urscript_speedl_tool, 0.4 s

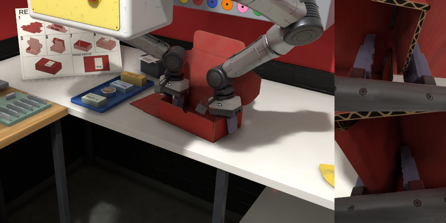R 215 672 1235, 18 97 -17, -72 25 65, 28. L 38 669 1394, -1 100 0, -74 -1 68, 40. Camera 701, 1 45 89, 100 -3 0

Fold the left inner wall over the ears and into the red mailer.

speedl(in_tool([-0.001, 0.008, -0.003, -0.60, -0.01, 0.00]), a=5) # right
rq_move(179) # right
speedl(in_tool([0.003, 0.006, -0.163, 0.00, 0.00, 0.00]), a=5) # left
rq_move(148) # left
